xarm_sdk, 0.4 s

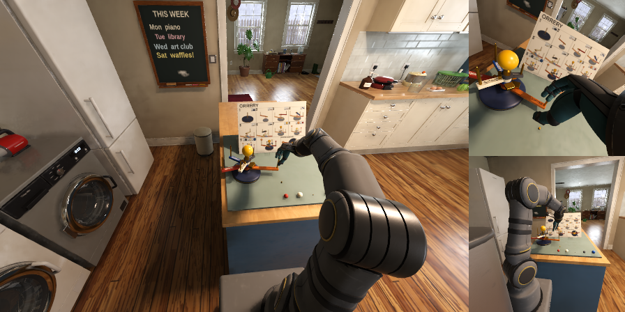R 514 -83 1041, 7 33 -94, 98 -21 0, 32, tips 13 17 104, 20 61 105, 5 62 105. Base. Head -5 39. Camera 24 151 1478, 77 -7 -63, -9 -100 0
arm.set_servo_cartesian([514.2, -83.1, 1040.8, 179.9, -19.5, 78.0])
arm.set_gripper_position(336)
arm.move_thumb(12.6, 17.3, 104.5)
arm.move_index(20.1, 61.4, 105.3)
arm.move_middle(5.4, 62.0, 104.9)
base.move(0.0, 0.0, 0.0)
head.move(-4.9, 39.4)

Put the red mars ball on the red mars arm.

arm.set_servo_cartesian([453.4, -139.6, 959.6, 175.3, -27.6, 96.8])
arm.move_thumb(12.7, 17.0, 104.5)
arm.move_index(20.1, 61.2, 105.2)
arm.move_middle(5.4, 62.4, 105.4)
base.move(0.0, -0.2, 0.0)
head.move(-4.8, 39.4)
